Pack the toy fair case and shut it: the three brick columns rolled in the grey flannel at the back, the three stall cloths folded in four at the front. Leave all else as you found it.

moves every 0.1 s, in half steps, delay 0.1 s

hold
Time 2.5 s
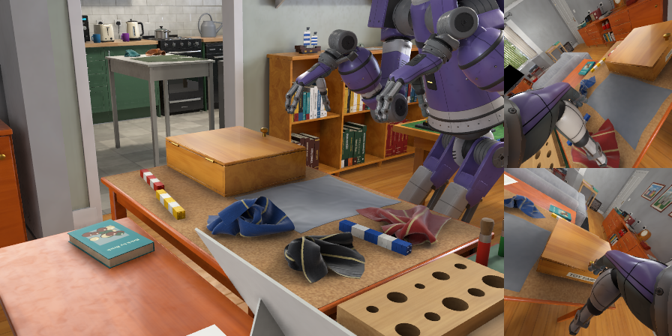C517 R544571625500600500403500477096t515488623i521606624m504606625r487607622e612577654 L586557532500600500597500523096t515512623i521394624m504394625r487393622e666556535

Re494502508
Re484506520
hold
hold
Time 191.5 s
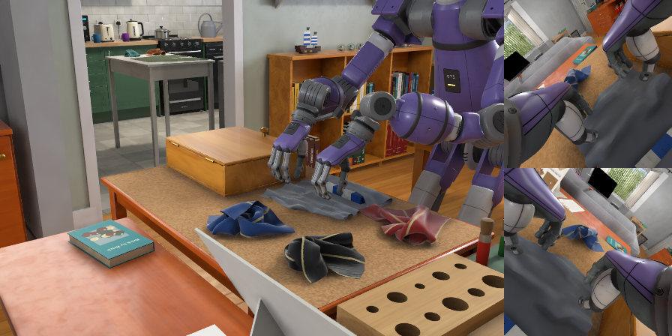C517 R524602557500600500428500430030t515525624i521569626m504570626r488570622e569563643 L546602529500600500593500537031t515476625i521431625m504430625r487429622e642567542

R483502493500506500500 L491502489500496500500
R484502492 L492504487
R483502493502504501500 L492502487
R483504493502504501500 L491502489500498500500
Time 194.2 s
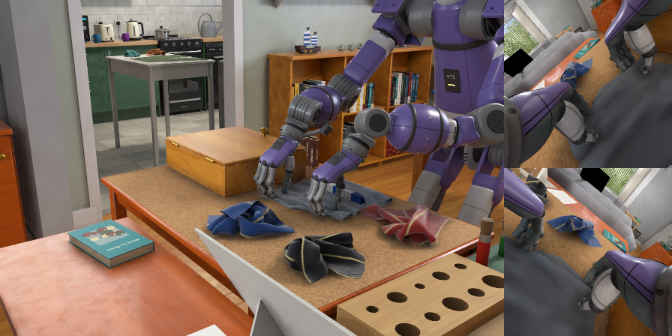C517 R516611553499600500423499436031t515524624i521570626m504570626r488570622e570561636 L543611526500600499591501541031t515476625i521431625m504430625r487429622e640567544

R500508500 L500506500
hold
L500508500
Rt501501500i500501500
L500506500t500500499
Li501499501
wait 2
Lt500498500i500501500m500501500r500505500
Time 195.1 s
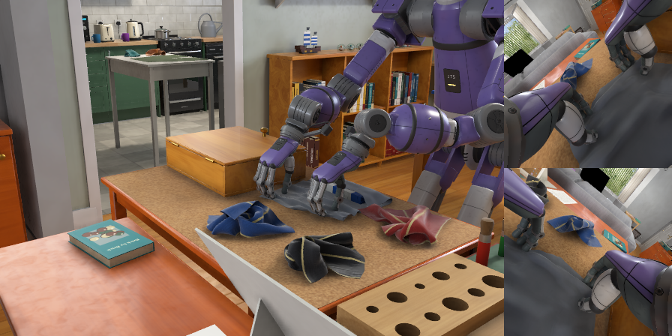C517 R516611553499600500423499436031t515523624i521570625m504570625r488570622e570561636 L543611526499600499591501541031t515476624i521431625m504430625r487429622e640567544

R502508501t501504500i500496500m500495500r500495500 L502506501t501490499i500505499m500503500r500506500
R503508502t501505500 L503506502t502480495i499511497m500506498
R504506505i500495500m500495500r500495500 L506506502t503471490i499517495m500509497r500503500
R504508505t500504500i500495500m500495500r500495500 L506506502t502476491i499515496m500508498r500503500
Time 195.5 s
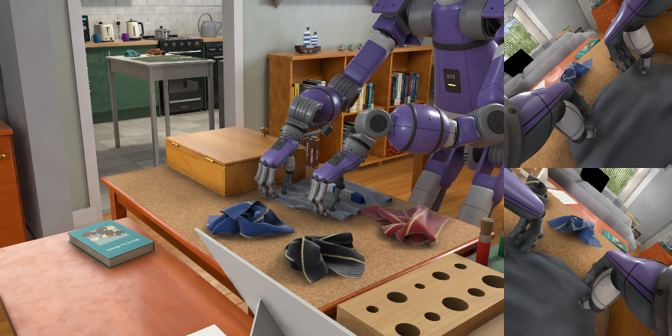C517 R517611553499600500423499436024t515527624i521566625m504565625r488566622e570562636 L544612526500600499591501541005t517458620i520441623m504436623r487435622e641568544

R504508505t500504500i500495500m500495500r500495500 L506504502i500510497m500507499r500504500
R506506506i500495500m500495500r500495500 L505504503t501492497i500509497m500505499r500505500
R506508506t500504500i500495500m500495500r500495500 L505506503t502492497i500511496m500505499r500505500
R506508506t500504500i500495500m500495500r500495500 L507506504t502491496r500504500
